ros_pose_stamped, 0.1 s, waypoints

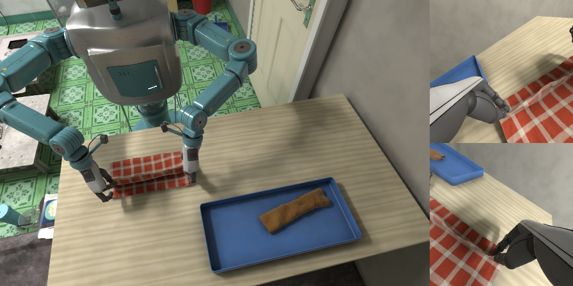R 604 -125 59, -24 21 -95, 97 0 -25, 7, tips 12 40 124, 20 48 125, 4 77 124. L 603 133 59, -24 -20 -95, -97 0 25, 3, tips 10 -45 123, 20 -49 125, 4 -77 124. Base. Camera 1040 158 877, -53 10 -84, 21 98 -2
right_pose: {position: {x: 0.6043, y: -0.1246, z: 0.0586}, orientation: {x: -0.707, y: -0.689, z: 0.015, w: 0.162}}
right_gripper: {position: 0.0070}
right_thumb: {thumb_x: 0.0120, thumb_y: 0.0405, thumb_z: 0.1236}
right_index: {index_x: 0.0204, index_y: 0.0478, index_z: 0.1248}
right_middle: {middle_x: 0.0041, middle_y: 0.0771, middle_z: 0.1242}
left_pose: {position: {x: 0.6031, y: 0.1334, z: 0.0591}, orientation: {x: 0.707, y: -0.689, z: -0.019, w: 0.158}}
left_gripper: {position: 0.0035}
left_thumb: {thumb_x: 0.0100, thumb_y: -0.0446, thumb_z: 0.1232}
left_index: {index_x: 0.0197, index_y: -0.0488, index_z: 0.1250}
left_middle: {middle_x: 0.0043, middle_y: -0.0773, middle_z: 0.1244}
base: {forward: 0.0000, left: 0.0000, turn_left: 0.000}

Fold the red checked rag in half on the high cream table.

right_pose: {position: {x: 0.6170, y: -0.1240, z: 0.0419}, orientation: {x: -0.703, y: -0.670, z: 0.079, w: 0.224}}
right_gripper: {position: 0.0000}
right_thumb: {thumb_x: 0.0166, thumb_y: 0.0542, thumb_z: 0.1183}
right_index: {index_x: 0.0193, index_y: 0.0370, index_z: 0.1202}
right_middle: {middle_x: 0.0040, middle_y: 0.0780, middle_z: 0.1241}
left_pose: {position: {x: 0.6156, y: 0.1359, z: 0.0418}, orientation: {x: 0.702, y: -0.672, z: -0.084, w: 0.222}}
left_gripper: {position: 0.0005}
left_thumb: {thumb_x: 0.0169, thumb_y: -0.0580, thumb_z: 0.1183}
left_index: {index_x: 0.0196, index_y: -0.0380, index_z: 0.1210}
left_middle: {middle_x: 0.0043, middle_y: -0.0778, middle_z: 0.1243}
base: {forward: 0.0005, left: 0.0000, turn_left: 0.000}
